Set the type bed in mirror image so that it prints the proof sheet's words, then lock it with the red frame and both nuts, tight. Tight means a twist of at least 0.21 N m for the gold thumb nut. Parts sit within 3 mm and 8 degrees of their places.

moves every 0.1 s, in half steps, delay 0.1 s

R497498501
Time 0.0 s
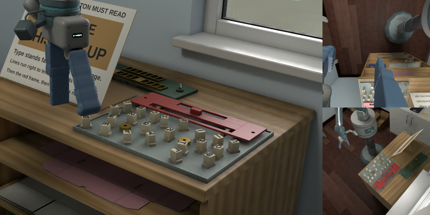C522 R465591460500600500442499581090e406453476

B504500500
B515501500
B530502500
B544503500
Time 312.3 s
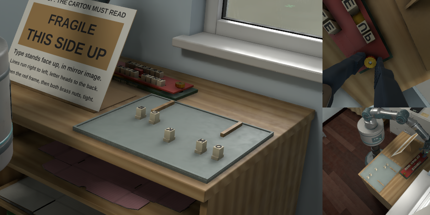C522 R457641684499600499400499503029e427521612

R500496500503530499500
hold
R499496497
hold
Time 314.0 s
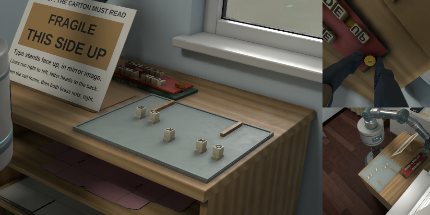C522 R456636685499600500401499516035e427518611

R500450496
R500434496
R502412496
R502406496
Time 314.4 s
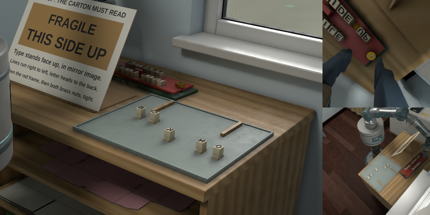C522 R457625685499600500401499516060e426509609

R502420496
R500450496
hold
hold
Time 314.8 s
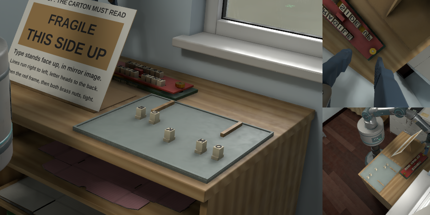C522 R457614685499600500401499516060e425503607

R499496497
hold
hold
hold
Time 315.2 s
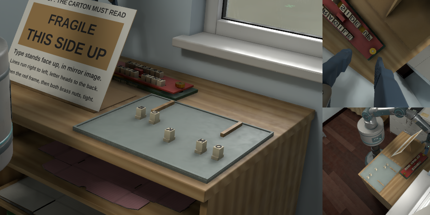C522 R457613685499600500401499516060e425503607

hold
hold
R500498496
hold
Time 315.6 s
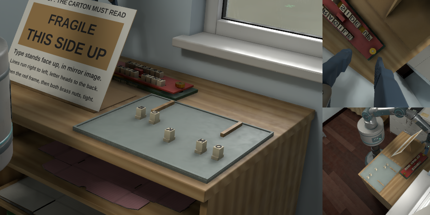C522 R457614685499600500401499516060e425503607

hold
hold
hold
hold
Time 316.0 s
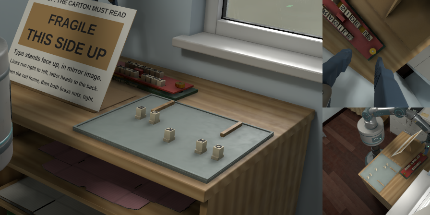C522 R457614685499600500401499516060e425503607

done
